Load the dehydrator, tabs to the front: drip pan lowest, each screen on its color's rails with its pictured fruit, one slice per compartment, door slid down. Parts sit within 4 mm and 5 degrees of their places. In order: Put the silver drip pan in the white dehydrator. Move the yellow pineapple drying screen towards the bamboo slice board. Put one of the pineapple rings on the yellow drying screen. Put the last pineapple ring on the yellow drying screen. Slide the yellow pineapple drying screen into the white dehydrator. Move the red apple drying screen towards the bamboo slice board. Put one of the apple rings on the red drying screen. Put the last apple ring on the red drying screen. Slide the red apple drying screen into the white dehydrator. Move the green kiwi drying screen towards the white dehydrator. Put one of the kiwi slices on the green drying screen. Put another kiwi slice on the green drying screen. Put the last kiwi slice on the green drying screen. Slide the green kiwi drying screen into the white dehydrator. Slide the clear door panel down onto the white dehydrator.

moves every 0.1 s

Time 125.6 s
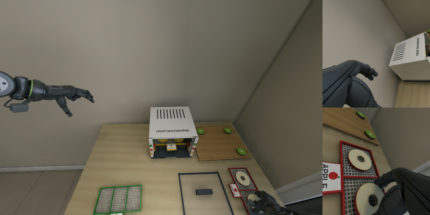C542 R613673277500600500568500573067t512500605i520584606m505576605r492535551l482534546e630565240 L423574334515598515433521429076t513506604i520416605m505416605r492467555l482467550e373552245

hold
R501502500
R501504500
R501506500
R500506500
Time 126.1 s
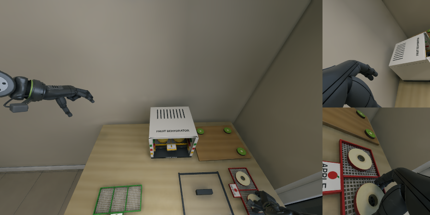C542 R613674278500600500568500573067t512500605i520584606m505576605r492535551l482534546e630566240 L423574334515598515433521429076t513506604i520416605m505416605r492467555l482467550e373552245

hold
hold
hold
R500500499
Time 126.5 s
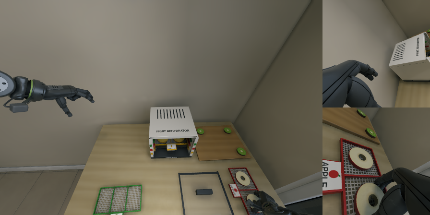C542 R613675278500600500568500573067t512500605i520584606m505576605r492535551l482534546e630567239 L423574334515598515433521429076t513506604i520416605m505416605r492467555l482467550e373552245

hold
hold
Rt500502500m500498500
Rt499500500m500499500
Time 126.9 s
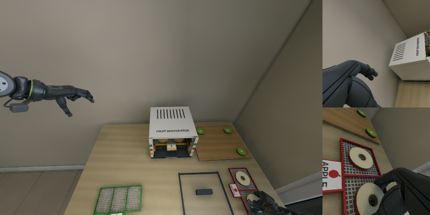C542 R613675278500600500568500573068t512500604i520584606m505576605r492535551l482534546e630568239 L423574334515598515433521429076t513506604i520416605m505416605r492467555l482467550e373552245

Rt500499500i500501500m500501500
Rt500498500i500502499m500502500
Rt500498500m500503500
Rt500497500m500503500
Rt500495500i500504499m500508500r500500502l500500501
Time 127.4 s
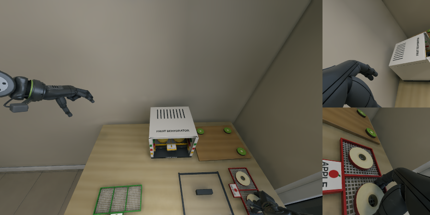C542 R613675278500600500568500573072t512496604i520583606m505580605r492535551l482534546e630568239 L423574334515598515433521429076t513506604i520416605m505416605r492467555l482467550e373552245

Ri500505498
Rl500500501
Rr500500502l500500501
Ri500501500l500500501
Rl500500501
R500499499r500499502l501499503
hold
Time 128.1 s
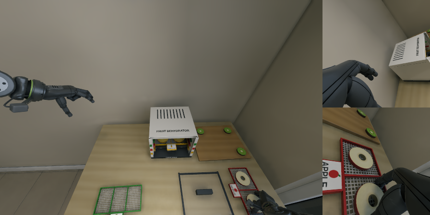C542 R613675278500600500568500573080t512493604i520585606m505586605r492535554l481534548e630568239 L423574334515598515433521429076t513506604i520416605m505416605r492467555l482467550e373552245

R500493499
R499483499
R496474502500495500500
R489470506500487500500
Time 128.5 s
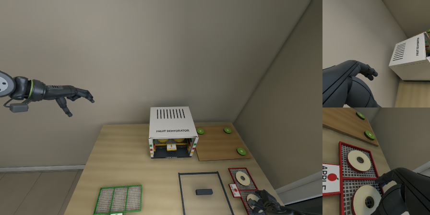C542 R613671278500600500567500574080t512493604i520586605m505586605r492534555l482533550e630563241 L423574334515598515433521429076t513506604i520416605m505416605r492467555l482467550e373552245

R483475511500479500500
R479485514500473500500
R477494515500471500500
R477499516500469500500
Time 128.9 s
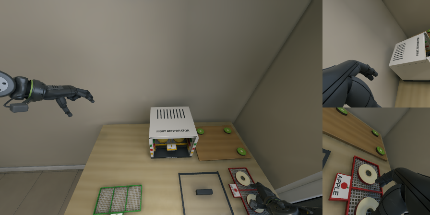C542 R607665282500600500545500589080t512493604i520586605m505586605r492534555l482533550e631557243 L423574334515598515433521429076t513506604i520416605m505416605r492467555l482467550e373552245

R476501516500469500500
R476501516500469501500
R478501514500472501500
R481500512501476501500
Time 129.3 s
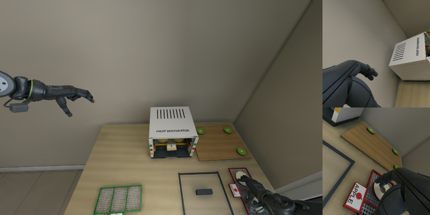C542 R600665287500600499516500599080t512493604i520586605m505586605r492534556l482533550e631558243 L423574334515598515433521429076t513506604i520416605m505416605r492467555l482467550e373552245

R487500508501483500500
R493500504
hold
hold
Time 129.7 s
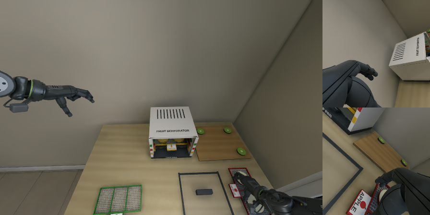C542 R596666290500600500497500600080t512493604i520586605m505586605r492534556l482533550e631559242 L423574334515598515433521429076t513506604i520416605m505416605r492467555l482467550e373552245

hold
R498508499t500502500i500499500m500498500
R496517499t500504501
R496523499t501514502i500495501m500494500r500500498l500500499
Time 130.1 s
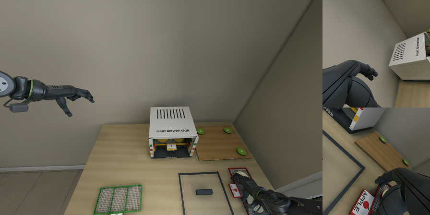C542 R595668290500600500497500600077t512495605i520585606m505585605r492534556l482533550e631562242 L423574334515598515433521429076t513506604i520416605m505416605r492467555l482467550e373552245

R499523499t500502500i501500500m500499500r499500500l500499500
R501521499500499500500t500497499i500500499
R502518499i500501499r500500501l500500501
R501512499
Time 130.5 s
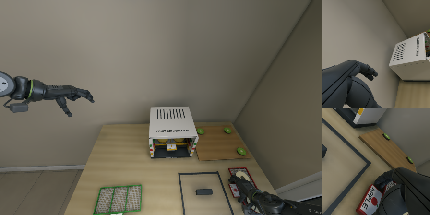C542 R595675290500600500496500600074t512496605i520583605m505583605r491534555l482532550e629570239 L423574334515598515433521429076t513506604i520416605m505416605r492467555l482467550e373552245

hold
hold
hold
R501501499t500503500i500496500m501497500
Rt500505500i500494500m501495500
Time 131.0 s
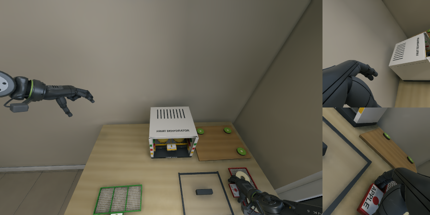C542 R595676290500600501496499600074t512496604i520582605m505583605r492534556l482533550e629571239 L423574334515598515433521429076t513506604i520416605m505416605r492467555l482467550e373552245

Rt500505500m500495500
Rt500505500i500495500m500494500
Rt500505500i500494500
Rt500505500i500494500m500494501
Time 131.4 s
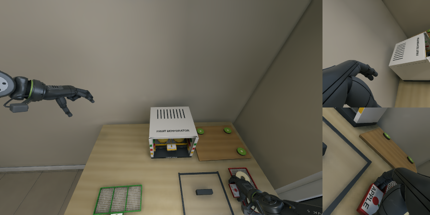C542 R595677290500600500496500600062t512502604i520574605m505579605r492534556l482533551e629571239 L423574334515598515433521429076t513506604i520416605m505416605r492467555l482467550e373552245

Rt500506500i500494500m500494501
Rt500506500i500494500
Rt500501500i500499500
Rm500495500
hold
Rm500495500
Rm500495500
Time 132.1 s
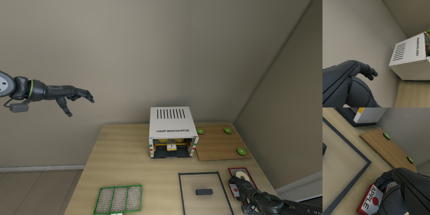C542 R595676290500600501496499600057t512503604i520572605m505575605r492534556l482533551e629571239 L423574334515598515433521429076t513506604i520416605m505416605r492467555l482467550e373552245

Rm500495500
Rm500495500
Rm500495500
hold
Rt500502500m500500501
Rt501514500i500493500m500495500r500500499l500500499
Rt502527497i499487499m500489498r500500497l501500498
Rt502536493i499482498m500483496
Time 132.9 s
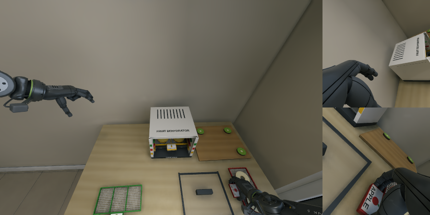C542 R595676290500600500496500600053t513505604i520571605m505572605r492534554l482533550e629571239 L423574334515598515433521429076t513506604i520416605m505416605r492467555l482467550e373552245

Rl501500498
Rt503535492i498481497m499483496r500500498l500500498
Rr500500498
Rr500500498l500500498
hold
Rr500500498l501501498
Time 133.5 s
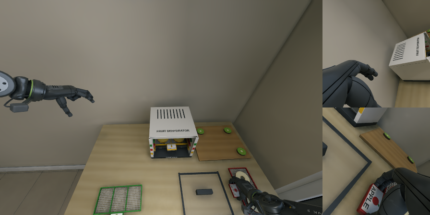C542 R595676290500600500496500600052t512506604i520571605m505571605r492534551l482533546e629571239 L423574334515598515433521429076t513506604i520416605m505416605r492467555l482467550e373552245

R500499499500501497500
R500496499500501491500
R499490499500501485500r500501498l500500498
R498484498501501482500
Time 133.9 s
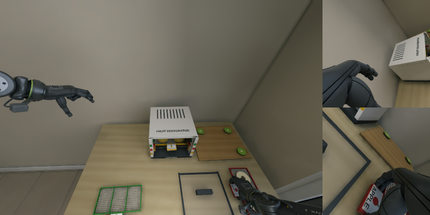C542 R595675290511599500497500600052t513506604i519571605m505571605r492534549l483534544e629572239 L423574334515598515432521429076t513506604i520416605m505416605r492467555l482467550e373552245

R498479498500500485500
R499476498500500490500
R499478498t502535492r499501499l500501500
hold
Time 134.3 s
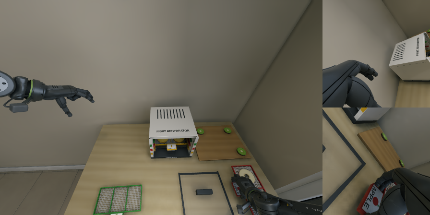C542 R595668290522598501497500600052t513506604i519571605m505571605r492535547l482534543e630569240 L423574334515598515433521429076t513506604i520416605m505416605r492467555l482467550e373552245

hold
hold
hold
R492497496500495500500
R484495492500490501500
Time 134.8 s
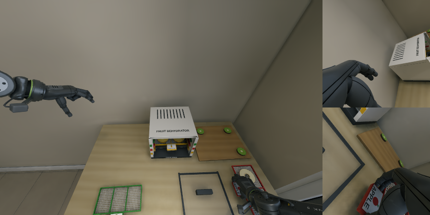C542 R595667290522598501497500600052t513506604i519571605m505571605r491535547l482535543e630567240 L423574334515598515433521429076t513506604i520416605m505416605r492467555l482467550e373552245

R473492486499484502500
R467490483499480502500t501535492r500501500l500501500
R462489481499477502500
R461489481499476502500
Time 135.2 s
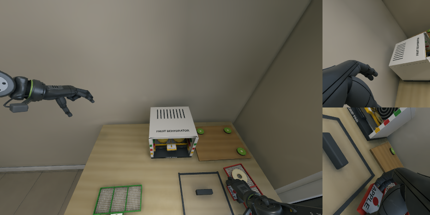C542 R585664285519598504475501597052t512506604i519571605m505571605r491536547l482535543e630566240 L423574334515598515433521429076t513506604i520416605m505416605r492467555l482467550e373552245

R460489480499475503500
R460489481499475503500
R460489483499475503500
R460489486500476502500
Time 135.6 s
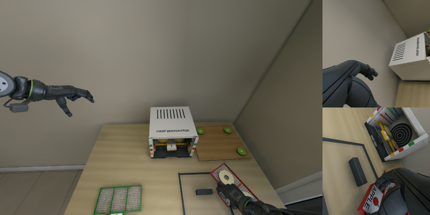C542 R572661279515599508449501586052t512506604i519571605m505571605r491536547l482535543e630566240 L423574334515598515433521429076t513506604i520416605m505416605r492467555l482467550e373552245

R460489490500476502500
R460490494500476502500
R459489499499475502500
R459490504499475501500
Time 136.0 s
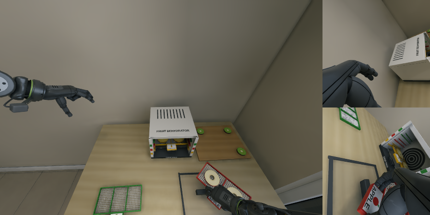C542 R560658277511599510430500571052t512506604i519571605m505571605r491536547l482535543e629570240 L423574334515598515433521429076t513506604i520416605m505416605r492467555l482467550e373552245

R459490509500475501500
R459490512500475500500e490529516
R458490514501475501500e488530521
R458490515500475500500e486530528
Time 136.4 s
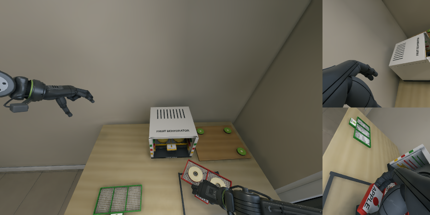C542 R544655281507599512411500546052t512506604i519571605m505571605r491536547l482535543e627580244 L423574334515598515433521429076t513506604i520416605m505416605r492467555l482467550e373552245

R458490515500475501500
R458489515500475500500
R458489515500475500500
R459490516501475500500
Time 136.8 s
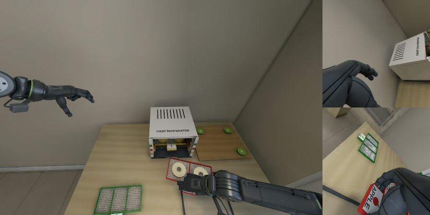C542 R530651286503599513402500519052t512506604i519571605m505571605r491536547l482535543e620589255 L423574334515598515433521429076t513506604i520416605m505416605r492467555l482467550e373552245

R463492520501478500500
R470493524500482501500
R480495526500488501500
R489497524
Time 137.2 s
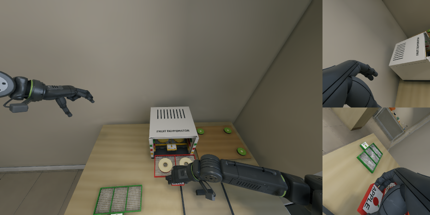C542 R519649293500599513400500497052t512506604i519571605m505571605r491536547l482535543e612595267 L423574333515598515433521429076t513506604i520416605m505416605r492467555l482467550e374552244

R496499516
hold
hold
hold
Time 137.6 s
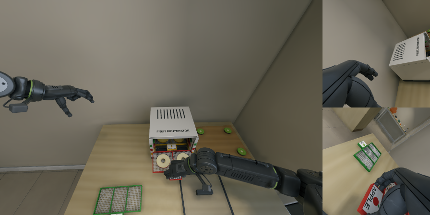C542 R518649298499599513400500495052t512506604i519571605m505571605r491536547l482535543e610595270 L423574333515598515433521429076t513506604i520416605m505416605r492467555l482467550e373552244

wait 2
R501500499501500500500
hold
R501500501501501500500
R502500503500502499500
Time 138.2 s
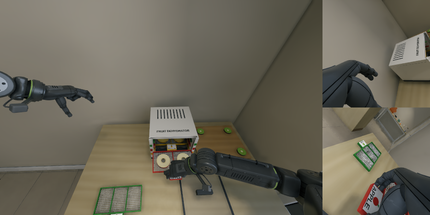C542 R518649298499599514400500495052t512506604i519571605m505571605r491536547l482535543e610595270 L423574333515598515433521429076t513506604i520416605m505416605r492467555l482467550e373552244

R502500505
R502499506
R501499507
R500499507
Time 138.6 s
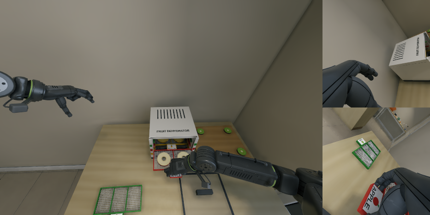C542 R518650300500599513400501496052t512506604i519571605m505571605r491536547l482535543e610595270 L423574333515598515433521429076t513506604i520416605m505416605r492467555l482467550e373552244

R500500506
R500500506
R501499506
R500499507
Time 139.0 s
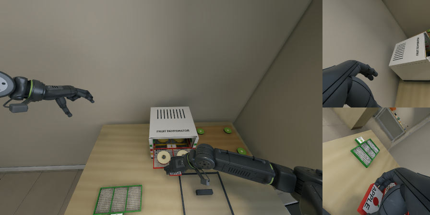C542 R518650303500599513400500496052t512506604i519571605m505571605r491536547l482535543e609595272 L423574333515598515433521429076t513506604i520416605m505416605r492467555l482467550e373552244

R500499507
R500499507
R501499506
R501499505
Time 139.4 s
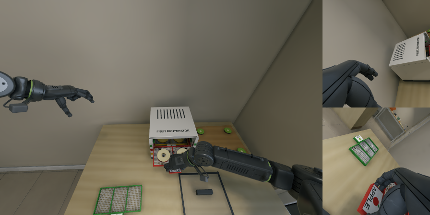C542 R518650305500599513400500496052t512506604i519571605m505571605r491536547l482535543e608595273 L423574333515598515433521429076t513506604i520416605m505416605r492467555l482467550e373552244

R501499504
hold
hold
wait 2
R500500502501501500500
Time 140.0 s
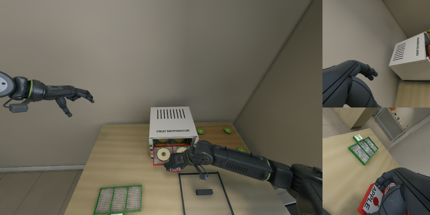C542 R518650306500599514400500496052t512506604i519571605m505571605r491536547l482535543e608595273 L423574333515598515433521429076t513506604i520416605m505416605r492467555l482467550e373552244

R500500506502501500500
R500500510
R500499513
R500499518501501500500
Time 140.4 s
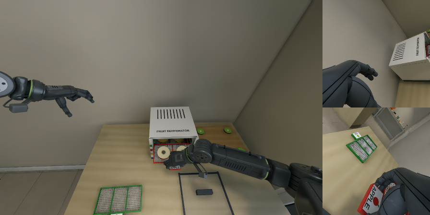C542 R518650309500599515400501497052t512506604i519571605m505571605r491536547l482535543e607595274 L423574333515598515433521429076t513506604i520416605m505416605r492467555l482467550e373552244

R499499524
R500499528
R499499530
R500499529
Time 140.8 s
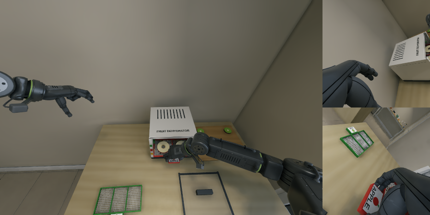C542 R518650317500599515400501498052t512506604i519571605m505571605r491536547l482535543e604595278 L423574333515598515433521429076t513506604i520416605m505416605r492467555l482467550e373552244

R500499526
R500499517
hold
Rt504535492i499481498
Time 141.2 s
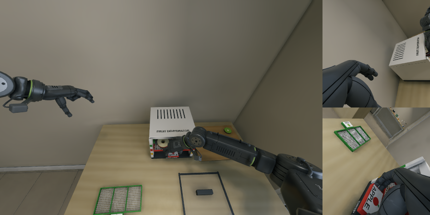C542 R517650325500599515400501498052t512506604i519571605m505571605r491536547l482535543e602595281 L423574333515598515433521429076t513506604i520416605m505416605r492467555l482467550e373552244

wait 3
R501499499
hold
R502499499
hold
R502499499
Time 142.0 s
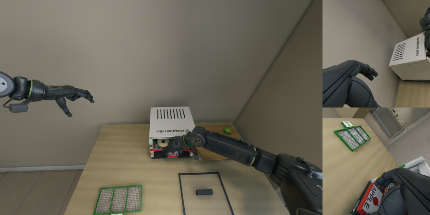C542 R517650325500599515400501498052t513506604i520571605m505571605r491536547l482535543e602595281 L423574333515598515433521429076t513506604i520416605m505416605r492467555l482467550e373552244

hold
hold
R501499500504500501500t501528495i499485498m500486497
R501498501508499501500t501523497i499488499m500489498
R501498502512499501500t501519498i500489500m500490499
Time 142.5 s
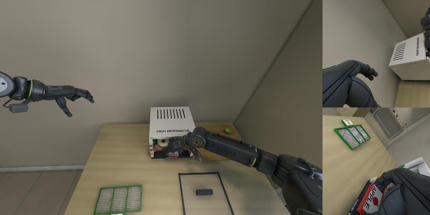C542 R518650326500598520400500497052t512506604i520571605m505571605r491536547l482535543e602595280 L423574333515598515433521429076t513506604i520416605m505416605r492467555l482467550e373552244

R501498502513499501500t501517499i500491500m500491499
R501499502513499502500t500515499m500492499
R502499502513499502500t500514499i499492499
R501499502513499502500t500513499m499493498
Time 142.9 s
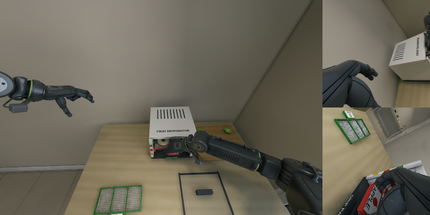C542 R518650327498595532400499496053t512505604i521571605m506571606r491536547l482535543e604596278 L423574333515598515433521429076t513506604i520416605m505416605r492467555l482467550e373552244

R501499502513499502500i499493500
R501500502512500501500t500512500i499494500m499494499
R501500502512500501500m500495499
R501500502512500502500
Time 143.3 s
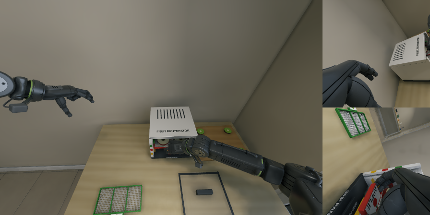C542 R518650329496588547400498496054t512505605i520571605m505571605r491536547l482535543e605597275 L423574333515598515433521429076t513506604i520416605m505416605r492467555l482467550e373552244

R501500502513499502500
R501500502513499502500
R501500502513500502500
R501500503513500502500t500511500
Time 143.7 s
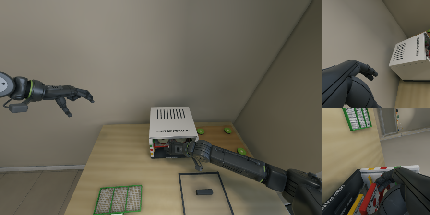C542 R518650331494581559400496495054t512505605i520571605m505571605r491536547l482535543e606599271 L423574333515598515433521429076t513506604i520416605m505416605r492467555l482467550e373552244

R501500502513500502500
R501500502513500501500
R501500502513500501500
R501500503513500501500
